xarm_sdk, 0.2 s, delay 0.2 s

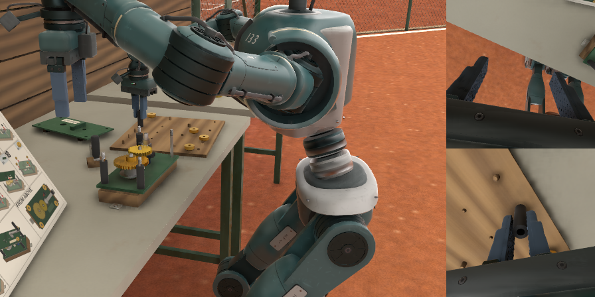R 478 -469 53, 0 -1 -100, 90 -45 0, 17. L 417 322 317, 0 0 -100, 0 -100 0, 80. Base. Camera 118 1154 559, 5 -93 -35, -100 -6 2
right.set_servo_cartesian([477.6, -468.8, 52.9, -179.9, 0.5, 63.5])
right.set_gripper_position(130)
left.set_servo_cartesian([416.6, 321.9, 316.8, 179.9, 0.2, 0.1])
left.set_gripper_position(618)
base.move(0.0, 0.0, 0.0)

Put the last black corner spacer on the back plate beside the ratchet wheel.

right.set_servo_cartesian([476.3, -465.2, 115.2, -179.7, 0.3, 72.3])
right.set_gripper_position(0)
base.move(-0.1, 0.0, 0.0)
